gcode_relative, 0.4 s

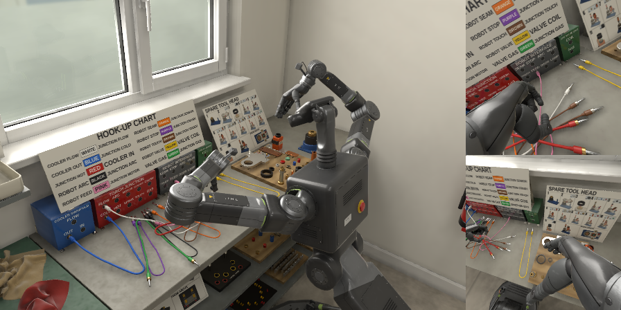R 396 -281 331, -27 55 -79, 94 -3 -34, 96, tips 15 -12 123, 21 106 124, 4 106 125, -13 107 122, -28 104 102. L 481 130 107, -1 -23 -97, -100 6 0, 9, tips 18 -30 107, 18 -64 108, 6 -44 74, -10 -40 66, -21 -39 60. Base. Camera -436 1108 974, 56 -68 -47, -77 -64 2

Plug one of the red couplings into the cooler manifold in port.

T1 G91 G1 X0.3 Y0.0 Z-0.1
T2 G91 G1 X-39.8 Y5.2 Z-27.2 A0.2 B-0.1 C-19.8 S9.0
